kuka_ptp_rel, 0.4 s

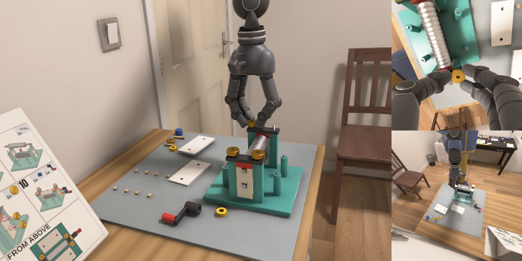R joints 118 27 -125 115 -61 14 -145, 688 -112 149, 0 0 -100, 75 -66 0, 15, tips 0 -20 176, 15 18 178, -15 17 177. Torso joints 715. Camera 777 612 429, 7 -92 -38, -100 -4 -8

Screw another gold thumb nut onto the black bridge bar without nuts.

PTP_REL {A1 -0.48, A2 0.25, A3 0.70, A4 -0.04, A5 -0.66, A6 -0.16, A7 5.89}
GRIP(0.2)
